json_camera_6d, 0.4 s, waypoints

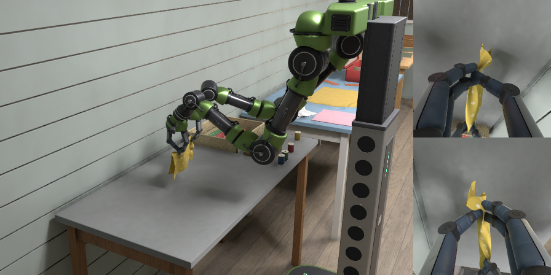R -68 -1 2098, -4 93 36, 96 14 -25, 0, tips 0 -7 146, 12 7 147, -12 5 147. L -125 52 1953, -3 93 36, -97 -11 21, 0, tips 0 -10 138, 12 -16 145, -12 -9 143. Base. Camera 897, -1 -94 -35
{"right": {"position": [-0.068, -0.001, 2.098], "rotation": [0.281, -0.337, 0.899, 0.959, 0.142, -0.246], "gripper": 0.000, "thumb": [0.000, -0.007, 0.146], "index": [0.012, 0.007, 0.147], "middle": [-0.012, 0.005, 0.147]}, "left": {"position": [-0.125, 0.052, 1.953], "rotation": [-0.232, 0.341, -0.911, -0.972, -0.111, 0.206], "gripper": 0.000, "thumb": [0.000, -0.010, 0.138], "index": [0.012, -0.016, 0.145], "middle": [-0.012, -0.009, 0.143]}, "base": [0.000, 0.000, 0.000]}

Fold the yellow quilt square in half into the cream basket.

{"right": {"position": [-0.068, -0.001, 2.098], "rotation": [0.281, -0.336, 0.899, 0.959, 0.142, -0.247], "gripper": 0.000, "thumb": [0.000, 0.030, 0.120], "index": [0.012, -0.022, 0.130], "middle": [-0.012, -0.023, 0.129]}, "left": {"position": [-0.125, 0.052, 1.952], "rotation": [-0.225, 0.340, -0.913, -0.974, -0.099, 0.203], "gripper": 0.000, "thumb": [0.000, -0.027, 0.124], "index": [0.012, 0.007, 0.134], "middle": [-0.012, 0.008, 0.135]}, "base": [0.000, 0.001, 0.000]}
